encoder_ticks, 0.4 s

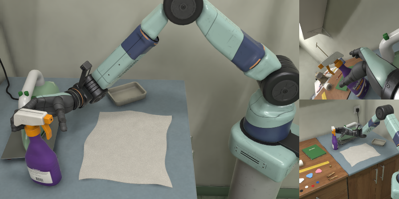R joints -44 53 2 84 -63 -73 115, 328 616 149, -77 64 -4, 62 75 24, 96, tips 15 -12 123, 21 106 124, 4 106 125, -13 107 122, -28 104 102. Camera -288 812 635, 60 -56 -57, -68 -73 0
1548,2647,2068,2998,1328,1217,3359,96,15,-12,123,21,106,124,4,106,125,-13,107,122,-28,104,102

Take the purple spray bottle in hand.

1550,2678,2063,2952,1283,1201,3398,96,15,-12,123,21,106,124,4,106,125,-13,107,122,-28,104,102
